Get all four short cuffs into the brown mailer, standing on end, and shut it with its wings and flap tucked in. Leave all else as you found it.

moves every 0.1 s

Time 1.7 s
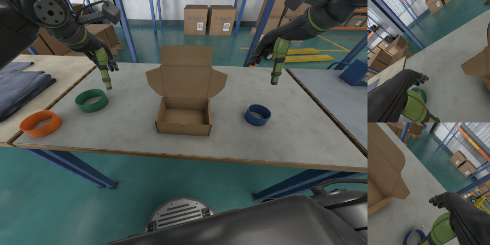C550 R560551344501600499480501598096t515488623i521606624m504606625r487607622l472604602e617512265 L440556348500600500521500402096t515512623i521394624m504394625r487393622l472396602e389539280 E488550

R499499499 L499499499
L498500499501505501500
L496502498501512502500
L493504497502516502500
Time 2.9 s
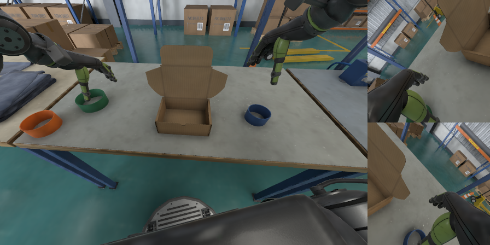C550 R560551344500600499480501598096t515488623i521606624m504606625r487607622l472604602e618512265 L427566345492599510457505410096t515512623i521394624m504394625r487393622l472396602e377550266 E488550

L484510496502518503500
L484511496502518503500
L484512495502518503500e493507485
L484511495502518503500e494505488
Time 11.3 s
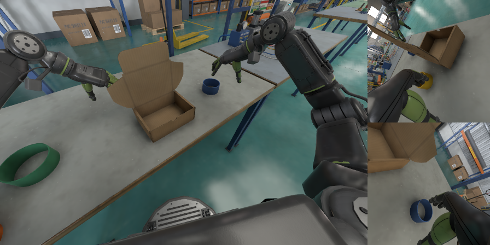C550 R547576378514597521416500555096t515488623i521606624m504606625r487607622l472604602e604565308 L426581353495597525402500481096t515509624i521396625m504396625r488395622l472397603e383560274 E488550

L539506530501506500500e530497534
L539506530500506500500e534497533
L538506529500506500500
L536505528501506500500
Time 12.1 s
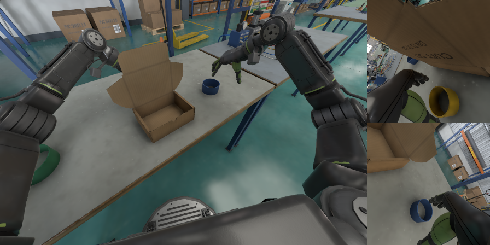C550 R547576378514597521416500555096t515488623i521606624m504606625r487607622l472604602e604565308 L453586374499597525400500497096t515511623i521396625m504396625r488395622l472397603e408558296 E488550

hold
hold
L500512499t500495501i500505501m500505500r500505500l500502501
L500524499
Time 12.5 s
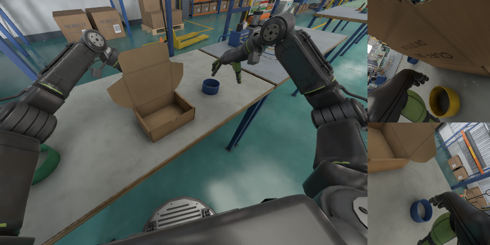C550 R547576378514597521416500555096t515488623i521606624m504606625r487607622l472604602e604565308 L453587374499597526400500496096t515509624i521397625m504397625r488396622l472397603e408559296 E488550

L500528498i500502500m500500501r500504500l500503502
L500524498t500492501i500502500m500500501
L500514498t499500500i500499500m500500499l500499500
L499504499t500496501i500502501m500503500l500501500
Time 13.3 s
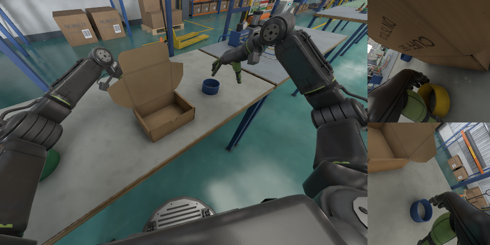C550 R547576378514597521416500555096t515488623i521606624m504606625r487607622l472604602e604565308 L453598374499597526400500496087t515504625i521403626m504402625r488402622l473405607e407565295 E488550

Li500510499m500512500r500512500l500507502
Lt500490500i500511500m500512501r500511500l499503500
Lt500498500i500501500m500499500r500504500l499497499
Lt500494501i500500501m500498500
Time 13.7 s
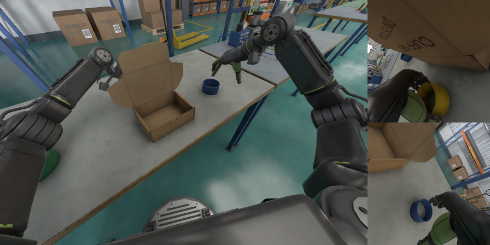C550 R547576378514597521416500555096t515488623i521606624m504606625r487607622l472604602e604565308 L453598374499597526400500496071t515498624i521412625m504412626r488415622l473417611e407565295 E488550

Lt500493501
L500498499t500492500i500504500m500503500r500502500l499498498
L499495499t500494500i500506500m500504500
L498485497e498491500
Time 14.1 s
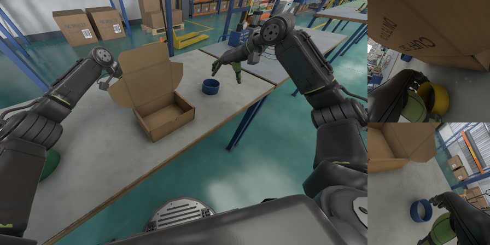C550 R547576378514597521416500555096t515488623i521606624m504606625r487607622l472604602e604565308 L453597374499597526400500496070t515496624i521411625m504410625r488416622l473416610e407565295 E488550

L494475494i500504500r500501500e494487498
L482476482e480492489
L469483470e466498478
L462491463
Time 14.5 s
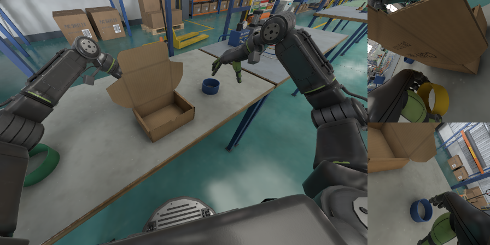C550 R547576378514597521416500555096t515488623i521606624m504606625r487607622l472604602e604565308 L446588367499597526400500496070t515496624i521411625m504411625r488416622l472415609e398561290 E488550

L461496462
L462498462
R500499499 L462496462
L462495462
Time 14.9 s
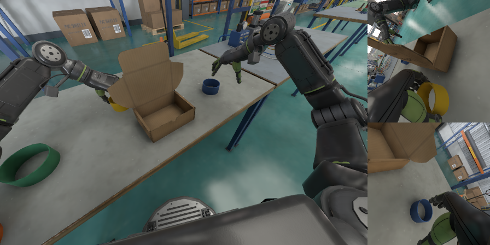C550 R547576378514597521416500555096t515488623i521606624m504606625r487607622l472604602e605565308 L430587351499596526400500496070t515496624i521411625m504411625r488416622l472415609e383564275 E488550

L462494463499499500500e474496462
L462491466499494500500
L464488469500487500500
L472488476500483500500
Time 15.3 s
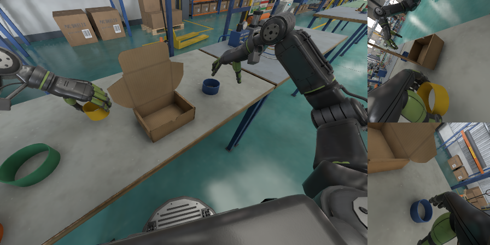C550 R547576378514597521416500555096t515488623i521606624m504606625r487607622l472604602e605565308 L414584337497596526401500487070t515496624i521411625m504411625r488416622l472415609e373562257 E488550

L481491484499483500500
L491495492499490500500
hold
L501499500500499500500
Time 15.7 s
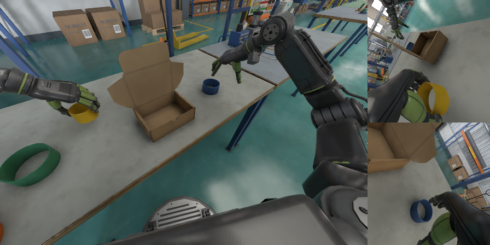C550 R547576378514597521416500555096t515488623i521606624m504606625r487607622l472604602e604565308 L408582333493597525404500471070t515496624i521411625m504411625r488416622l472415609e370561250 E488550

hold
hold
hold
B499493507
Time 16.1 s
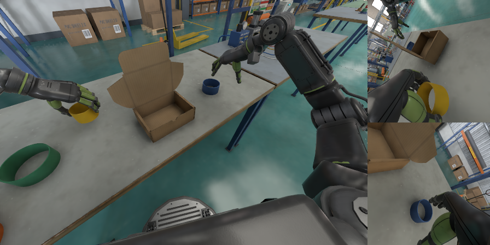C550 R547576378514597521416500555096t515488623i521606624m504606625r487607622l472604602e605565308 L408582333493597525404500471070t515496624i521411625m504411625r488416622l472415609e370561250 E488550

L500499499 B496482519
B494468534
B493456546
B492446555
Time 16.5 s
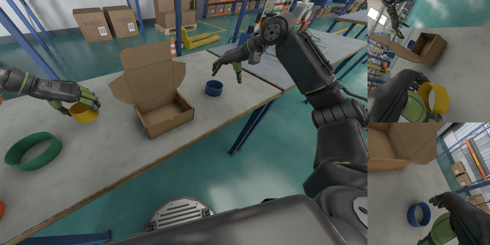C550 R548575378514597521416500555096t515488623i521606624m504606625r487607622l472604602e604565306 L409582333493597525404500471070t515496624i521411625m504411625r488416622l472415609e369561253 E488550

B491440562
B490438565
B491439565
B491442561
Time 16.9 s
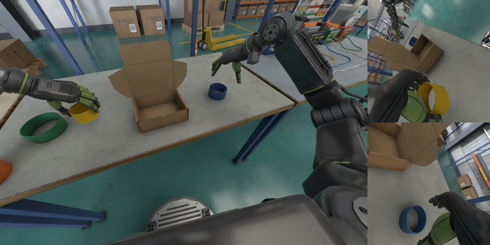C550 R547576378514597521416500555096t515488623i521606624m504606625r487607622l472604602e603565306 L408581333493597525404500471070t515496624i521411625m504411625r488416622l472415609e367561254 E488550

B492448554
B493458545
B495469533
B497482519
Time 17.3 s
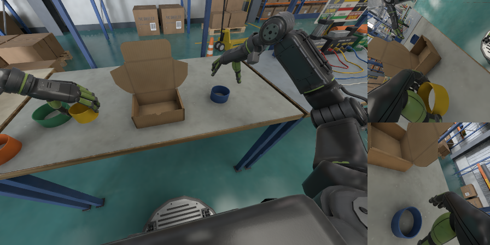C550 R546576378514597521416500555096t515488623i521606624m504606625r487607622l472604602e603565308 L408581333492597525404500471070t515496624i521411625m504411625r488416622l472415609e368561251 E488550

hold
hold
hold
hold
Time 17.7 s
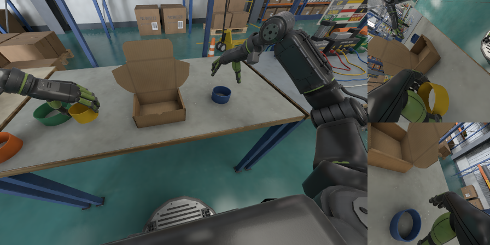C550 R547576378514597521416500554096t515488623i521606624m504606625r487607622l472604602e605565308 L408582333493597525404500471070t515496624i521411625m504411625r488416622l472415609e371561250 E488550

hold
hold
hold
hold
E501500
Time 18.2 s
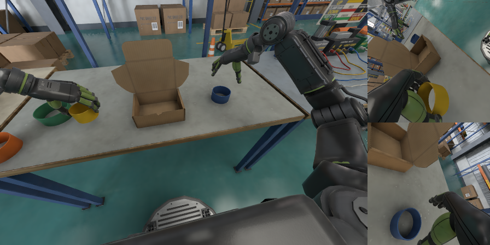C550 R547576378514597521416500555096t515488623i521606624m504606625r487607622l472604602e605565308 L408582333493597525404500471070t515496624i521411625m504411625r488416622l472415609e370561250 E488550

E514499
E541497
E571495
E589494
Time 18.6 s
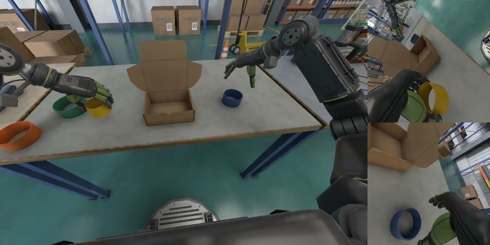C550 R566576370517597519424500565096t515488623i521606624m504606625r487607622l472604602e614565293 L423582344496597525401500484070t515496624i521411625m504411625r488416622l472415609e374561267 E496549

E586494
E561496
hold
hold
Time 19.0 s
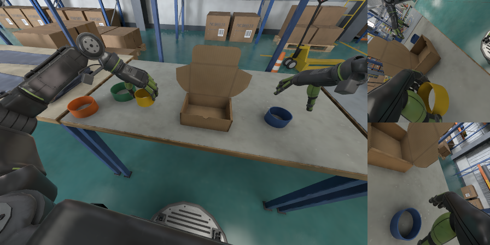C548 R604576345522597513447500585096t515488623i521606624m504606625r487607622l472604602e627565257 L459582362504597525401500514070t515496624i521411625m504411625r488416622l472415609e389561303 E513548

hold
hold
hold
hold
L511492497500498500500
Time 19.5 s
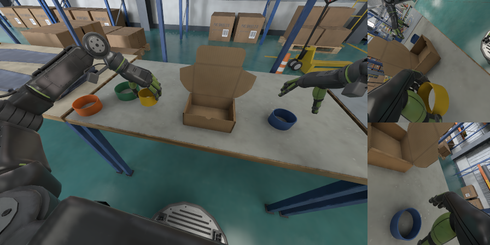C548 R605576343522597513448500586096t515488623i521606624m504606625r487607622l472604602e627565255 L461582362504597525401500515070t515496624i521411625m504411625r488416622l472415609e390561305 E514548

L524485495500495500500
L538482493500494500500
L546483491500494500500
L551488489501494500500
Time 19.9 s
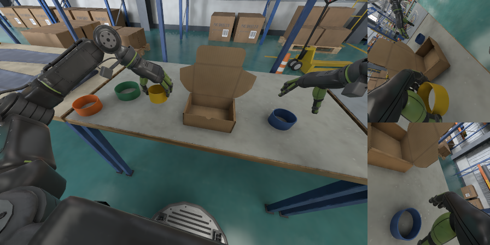C548 R605576343522597513448500586096t515488623i521606624m504606625r487607622l472604602e627565255 L475576360502597525400500507070t515496624i521411625m504411625r488416622l472415609e397559311 E514548

L553493489501494500500
L553497490500495500500e532492522
L553499490500495500500
L553499490501494500500
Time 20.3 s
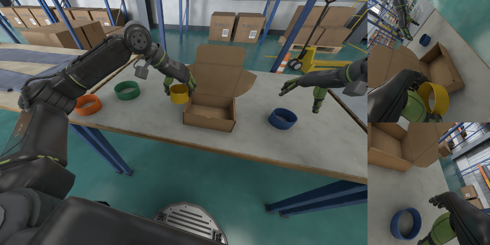C548 R605576343522597513448500586096t515488623i521606624m504606625r487607622l472604602e627565255 L498574356499597526400499499070t515496624i521411625m504411625r488416622l472415609e411556321 E514548

L553499491501494499500
L552499492500494499500
L549499493500494499500
L540499494501495500500
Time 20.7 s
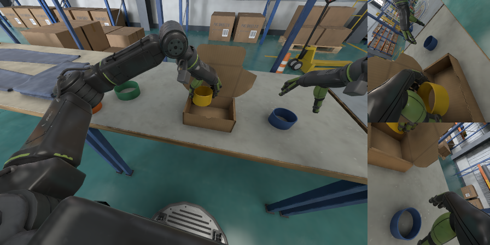C548 R605575343522597513448500586096t515488623i521606624m504606625r487607622l472604602e626565255 L521574353497597525401500490070t515496624i521411625m504411625r488416622l472415609e429553327 E514548

L528499495501495500500
L513499497
L503499499500499499500
hold
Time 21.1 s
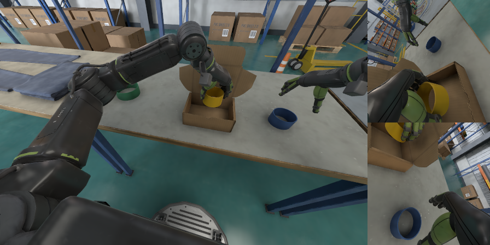C548 R605575343522597513448500586096t515488623i521606624m504606625r487607622l472604602e626565255 L528574352496597526401500485070t515496624i521411625m504411625r488416622l472415609e436552329 E514548

hold
hold
hold
L498498499
hold
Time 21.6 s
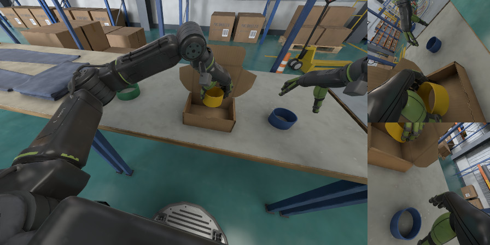C548 R605575343522597513448500586096t515488623i521606624m504606625r487607622l472604602e626565255 L528574352496597526401500485070t515496624i521411625m504411625r488416622l472415609e436552329 E514548

hold
hold
L498512501
L497525502
L497534501e494515499
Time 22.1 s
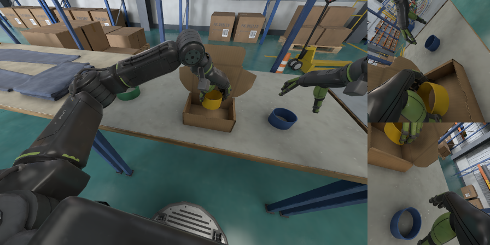C548 R605575343522597513448500586096t515488623i521606624m504606625r487607622l472604602e626565255 L528579353496597526401500485070t515496624i521411625m504411625r488416622l472415609e435555329 E514548

L498535500t499493500i499504500
L499531499
L499524499
L499517499
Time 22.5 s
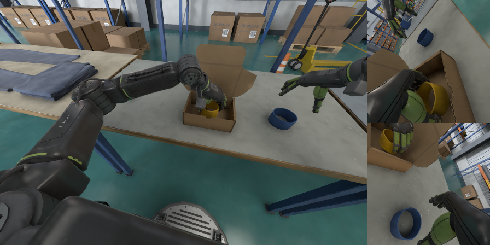C548 R605575343522597513448500586096t515488623i521606624m504606625r487607622l472604602e626565255 L528593353496597526401500485070t515496624i521411625m504411625r488416622l472415609e433562328 E514548

L499512499
L499506499
hold
hold
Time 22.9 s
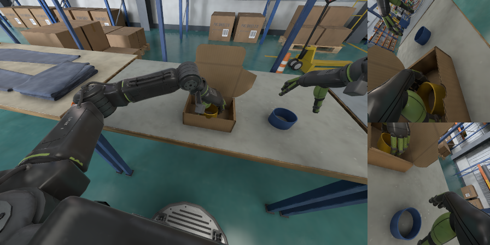C548 R605575343522597513448500586096t515488623i521606624m504606625r487607622l472604602e626565255 L528596353496597526401500485070t515496624i521411625m504411625r488416622l472415609e433564328 E514548

R499508500 Lt500495500i500503500
R500519502 L499498500t500498500i500501500m500501500
R501529503 L499497500t500501500i500499500m500499500r500499500l500499500
R501534503 L499495499t500503500i500497500m500496500r500496500l500496500
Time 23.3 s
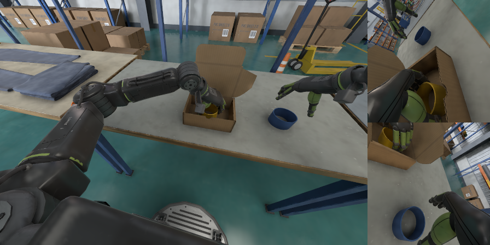C548 R606583344522597513448500586096t515488623i521606624m504606625r487607622l472604602e627568253 L528596353496597526401500485072t515497624i521411625m504410625r488416622l472415609e433564328 E514548

R500533502501499499500 L499485499t500505500i500495500m500494500r500494500l500495500
R499528501 L499473499t500514499i500487500m500484500r500481500l500483493
R499522501 L496459499r500484500l500486494
R499517500e500503496 L489453497l500489495
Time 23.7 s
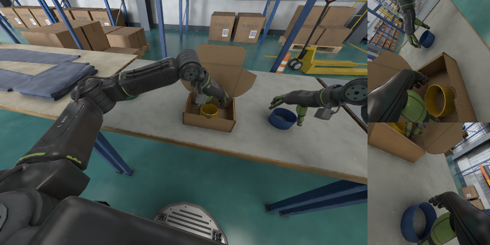C548 R606596345522596514447500585096t515488623i521606624m504606625r487607622l472604602e627573250 L527586352496597526401500485096t515510624i521398625m504396626r487399622l472399604e433559328 E514548

R499508499 L473464492500498500500i500496499r500494499l500497499
R499501499 L457481488500496500500r500496500l500499499
L447494489499496500500
L444497492500496500500
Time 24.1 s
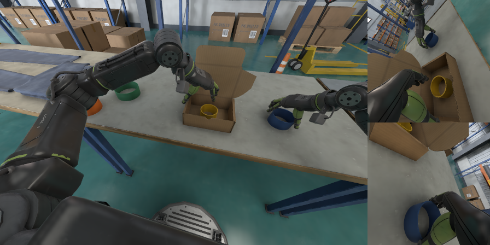C548 R606599345522596514447500585096t515488623i521606624m504606625r487607622l472604602e627574250 L512576349495597526402500481096t515512623i521395625m504394626r487393622l472396602e420555325 E514548

L444499496500496500500
L445499501499496501500e454499475
L445499505499496501500
L445500506500496500500
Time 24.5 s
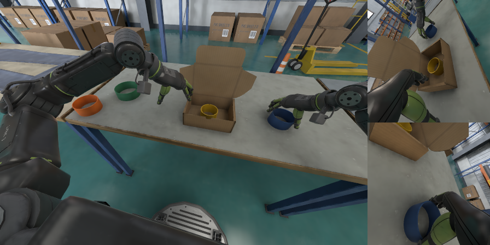C548 R606599345522596514447500585096t515488623i521606624m504606625r487607622l472604602e627574250 L488576349493597525403500475096t515512623i521395625m504394626r487393622l472396602e400556314 E514548

L445500507500496500500
L445499507500496500500
L445500508500496501500
L446501508500495501500
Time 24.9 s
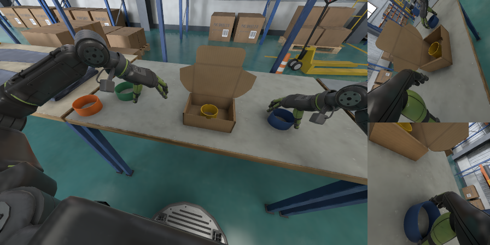C548 R606599345522596514447500585096t515488623i521606624m504606625r487607622l472604602e627574250 L464577352492596525405500470096t515512623i521395625m504394626r487393622l472396602e385557299 E514548

L446502509500495500500
L446503509500496500500
L446504509500496500500
L446505509500496500500
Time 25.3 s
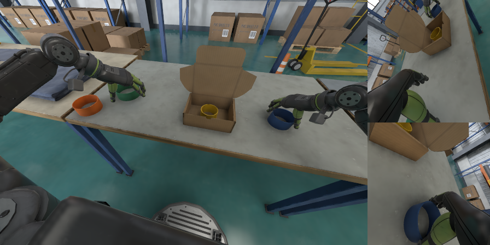C548 R606599345522596514447500585096t515488623i521606624m504606625r487607622l472604602e627574250 L441578356491597524407500463096t515512623i521395625m504394626r487393622l472396602e377556285 E514548

L447505509500496501500
L447506509500496501500
L447506509500495500500
L446506509500495500500
